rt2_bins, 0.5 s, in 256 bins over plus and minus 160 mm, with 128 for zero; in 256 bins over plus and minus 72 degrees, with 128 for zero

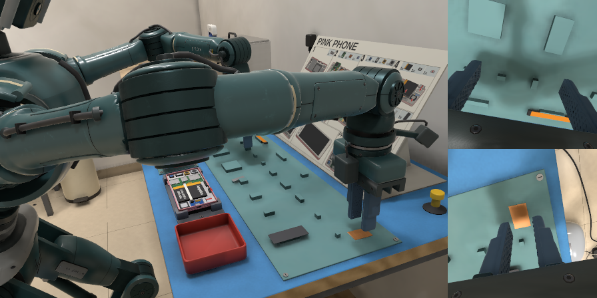R 550 -360 37, 0 0 -100, -5 -100 0, 25. L 489 25 56, 0 0 -100, 0 100 0, 91. Base. Camera 222 -735 376, 26 88 -40, 95 -31 -9

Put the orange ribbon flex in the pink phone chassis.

0 128 128 128 128 128 128 197 185 176 116 128 128 128 44 128 128 128
